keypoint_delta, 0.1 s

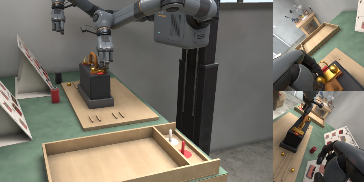R -402 235 1634, 0 100 0, 12 0 -99, 9, tips 17 29 107, 25 64 109, 6 44 75, -13 40 67. L -146 325 1295, -1 100 0, -27 0 96, 16, tips 17 -31 123, 25 -63 125, 6 -63 125, -13 -40 64. Base. Camera 519, 0 32 95, 100 -1 0

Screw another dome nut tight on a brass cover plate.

R501499500500501504501501495t500500501i500500500m500500500r500500500 L501500500504501486496501516t502479492i499512496m500511495r500499498 B500500500
